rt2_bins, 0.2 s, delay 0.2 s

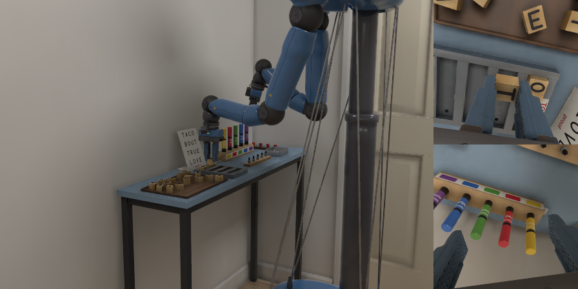R 372 -358 224, 29 -14 -95, -13 97 -19, 94. L 473 -27 73, 0 0 -100, 97 -26 0, 25. Base. Camera -67 2035 531, 24 -95 -18, -97 -24 0

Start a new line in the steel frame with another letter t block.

0 128 128 128 128 128 128 0 128 128 127 129 128 126 255 128 128 128
